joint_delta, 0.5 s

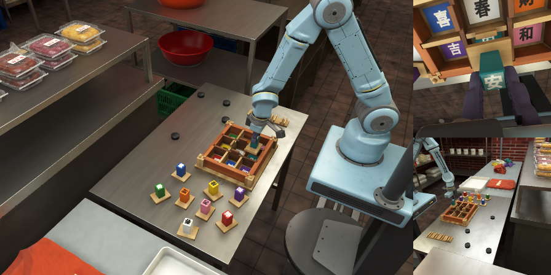R joints -23 30 2 132 -12 16 28, 410 152 135, 6 1 -100, -1 -100 -1, 25. Torso joints 502. Camera 142 1046 938, 35 -67 -66, -88 -48 3

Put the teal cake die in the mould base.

R486563485497512439522490
